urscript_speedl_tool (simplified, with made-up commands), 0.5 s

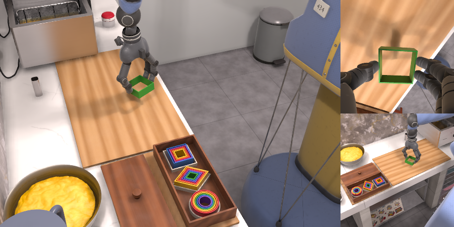R -108 854 1125, 7 100 2, 69 -6 72, 71, tips 0 -47 177, 15 46 178, -15 46 178. Base. Camera 958, 0 67 75, 100 0 0

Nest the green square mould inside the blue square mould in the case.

speedl(in_tool([-0.222, -0.080, 0.005, -0.02, -0.04, 0.32]), a=5)
rq_move(162)
set_thumb([0.000, 0.000, 0.000])
set_index([0.000, 0.000, 0.000])
set_middle([0.000, 0.000, 0.000])
set_base([0.000, 0.000, 0.000])
